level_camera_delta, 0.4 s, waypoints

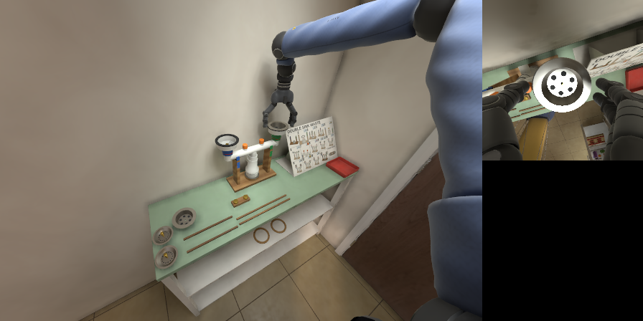R 200 379 805, 2 100 2, 99 -2 14, 122, tips 0 -73 176, 15 71 178, -15 71 179. Base. Head -8 38. Camera 718, 0 62 78, 100 0 0

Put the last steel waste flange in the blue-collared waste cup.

R499485495500500500501t500500500i500500500m500500500 B500500500 E501500
